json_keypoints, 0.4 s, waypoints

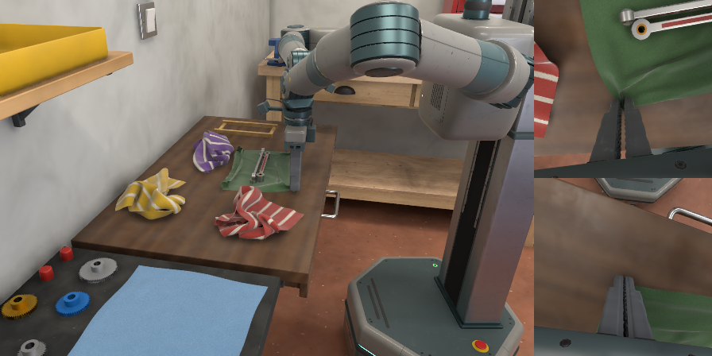R 494 -21 823, 1 0 -100, 4 100 0, 2. L 515 195 824, 0 0 -100, -15 -99 0, 6. Base. Camera 594 1177 1333, -1 -89 -45, -100 1 1
{"right": {"points": [493.2, -21.1, 943.2, 493.3, -31.9, 823.2, 494.2, -10.3, 823.2]}, "left": {"points": [515.1, 194.2, 944.3, 512.8, 181.8, 824.2, 516.7, 207.6, 824.3]}, "base": [0.0, 0.0, 0.000]}

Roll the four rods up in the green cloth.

{"right": {"points": [502.3, -23.1, 957.4, 500.1, -32.4, 837.4, 500.9, -12.4, 837.5]}, "left": {"points": [524.6, 191.9, 959.5, 521.1, 181.9, 839.6, 524.0, 201.7, 839.5]}}
